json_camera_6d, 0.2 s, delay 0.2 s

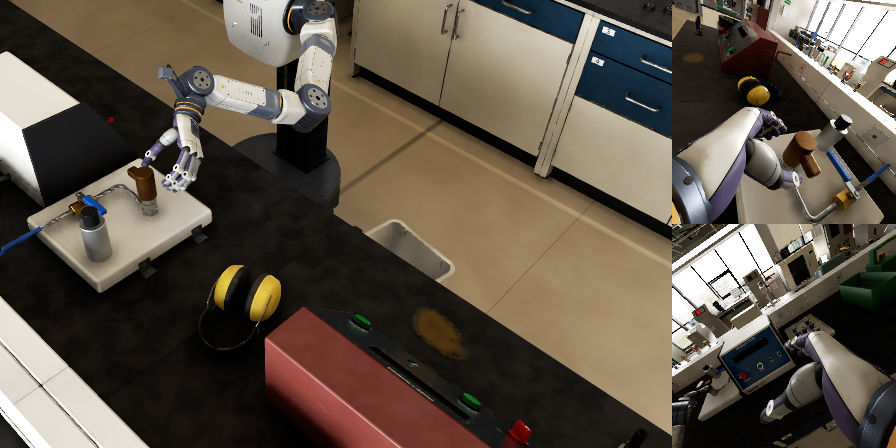R -518 -636 1780, 17 93 -34, -97 11 -20, 96, tips 15 -12 123, 21 106 124, 4 106 125, -13 107 122, -28 104 102. L -377 -110 1484, -65 76 -5, -67 -55 50, 68, tips 15 -6 124, 21 -88 125, 4 -89 125, -12 -90 122, -27 -83 111. Camera 1939, 6 -72 -70
{"right": {"position": [-0.518, -0.636, 1.780], "rotation": [0.144, -0.361, -0.921, -0.974, 0.111, -0.195], "gripper": 0.096, "thumb": [0.015, -0.012, 0.123], "index": [0.021, 0.106, 0.124], "middle": [0.004, 0.106, 0.125], "ring": [-0.013, 0.107, 0.122], "little": [-0.028, 0.104, 0.102]}, "left": {"position": [-0.377, -0.110, 1.484], "rotation": [-0.355, -0.359, -0.863, -0.670, -0.546, 0.502], "gripper": 0.068, "thumb": [0.015, -0.006, 0.124], "index": [0.021, -0.088, 0.125], "middle": [0.004, -0.089, 0.125], "ring": [-0.012, -0.090, 0.122], "little": [-0.027, -0.083, 0.111]}}

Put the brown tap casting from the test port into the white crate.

{"right": {"position": [-0.518, -0.637, 1.780], "rotation": [0.144, -0.362, -0.921, -0.974, 0.111, -0.196], "gripper": 0.096, "thumb": [0.015, -0.012, 0.123], "index": [0.021, 0.106, 0.124], "middle": [0.004, 0.106, 0.125], "ring": [-0.013, 0.107, 0.122], "little": [-0.028, 0.104, 0.102]}, "left": {"position": [-0.398, -0.083, 1.482], "rotation": [-0.353, -0.361, -0.863, -0.671, -0.545, 0.503], "gripper": 0.053, "thumb": [0.015, -0.013, 0.124], "index": [0.021, -0.079, 0.125], "middle": [0.004, -0.081, 0.125], "ring": [-0.012, -0.081, 0.122], "little": [-0.028, -0.090, 0.109]}}
